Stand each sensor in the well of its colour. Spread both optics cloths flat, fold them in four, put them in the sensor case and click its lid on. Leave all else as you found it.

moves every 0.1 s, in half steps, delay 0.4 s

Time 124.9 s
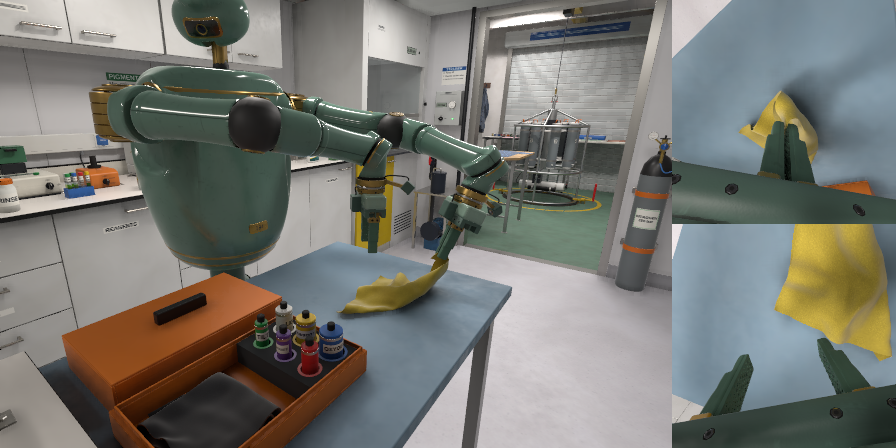C517 R519578458499600500513500401071e465506411 L558579447463593495513500401003e538513507

R507500499498514499460
R516504498498530499460
R525506497498548499460
R529508497497558501500
R529510497496564500500
R525516497496560499500
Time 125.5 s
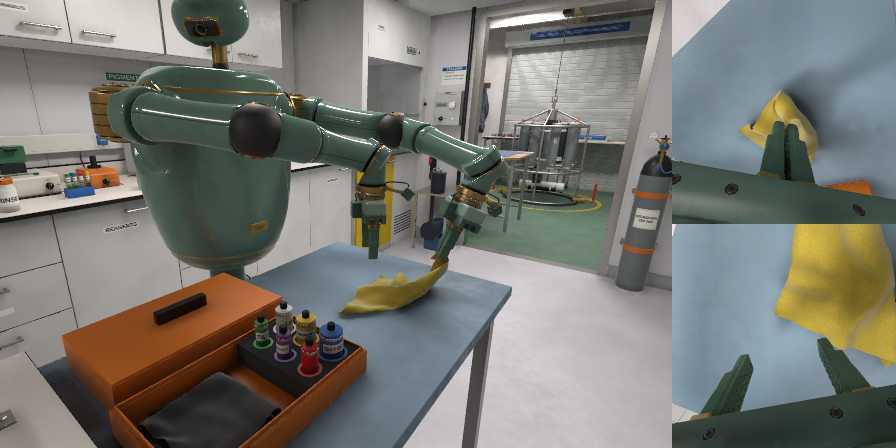C517 R519580458500600500510500400067e465508413 L558579447463593495513500401003e538513507

R520532497496540499500
R513548499498518499500
R506550500
R503544499501500498500
R500526500
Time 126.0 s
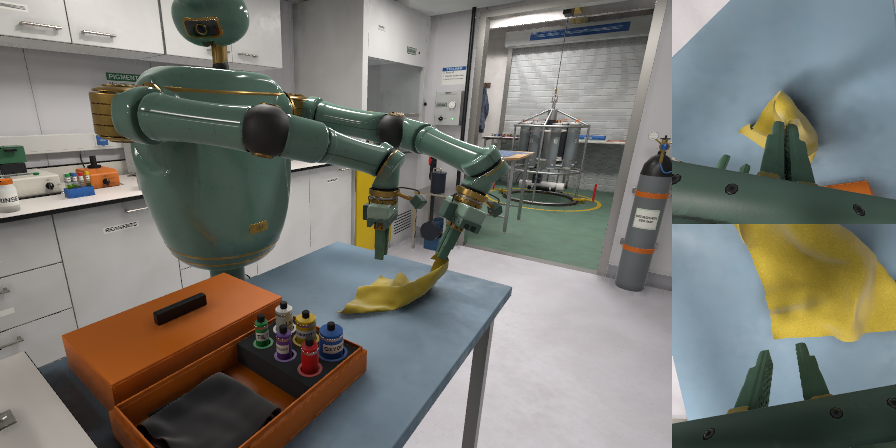C517 R526583457499600498461497408027e468509421 L558579447463593495513500401003e538513507

hold
hold
hold
hold
R500504500
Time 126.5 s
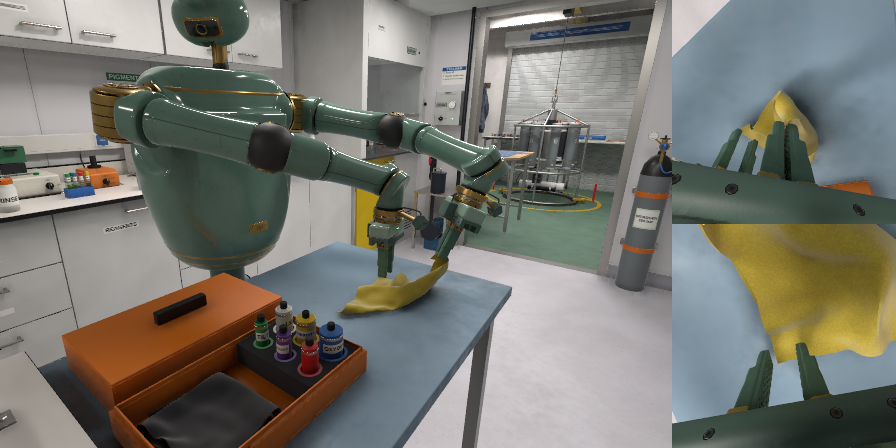C517 R529594457499600498453497412027e468517426 L558579447463593495513500401003e538513507

R500510500
R498514499500498500500
R498514499
R498512499
R499512502
R499510502
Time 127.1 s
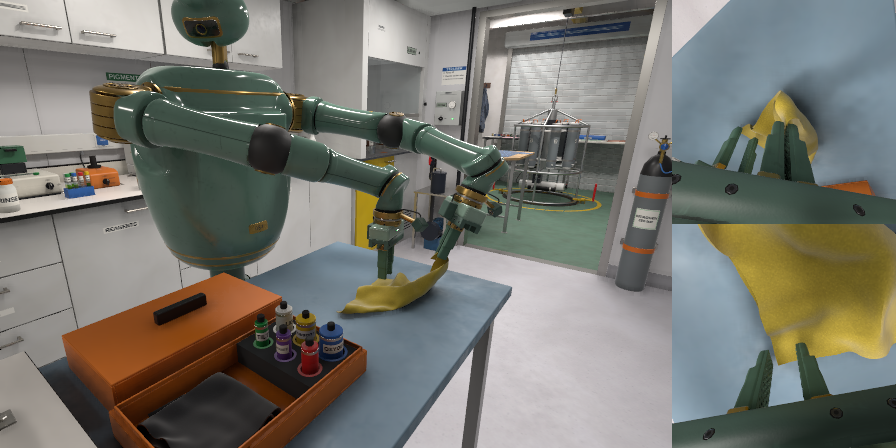C517 R529595457499600498453497412027e468518426 L558579447463593495513500401003e537513507

R497514501
hold
R497512501
hold
hold
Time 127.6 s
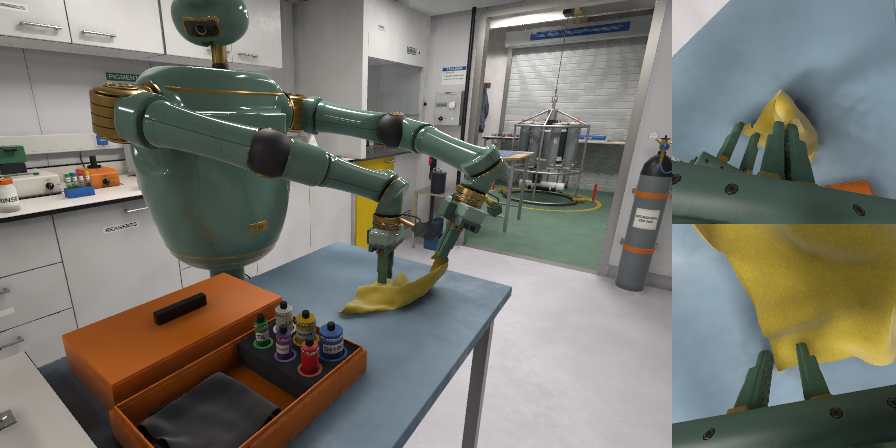C517 R529598457499600497454497411027e468519427 L558579447463593495513500401003e537513507

hold
R499510502501502503500
hold
R499510502501500503500
hold
R499512502
hold
